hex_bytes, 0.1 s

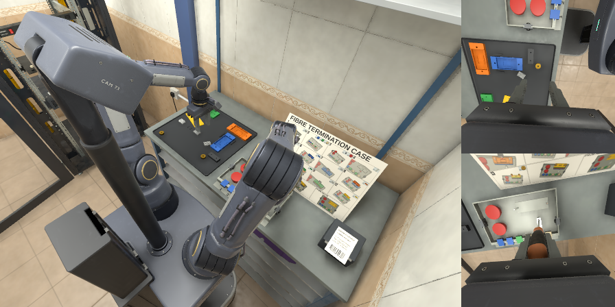R 175 716 512, 0 100 -1, 69 -1 -72, 29. L -106 669 734, -1 100 0, -69 -1 -72, 46. Base. Camera 902, 2 76 65, 100 -2 0

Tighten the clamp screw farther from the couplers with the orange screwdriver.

8068028007FF804A3CFFF800800800800800800944800800800
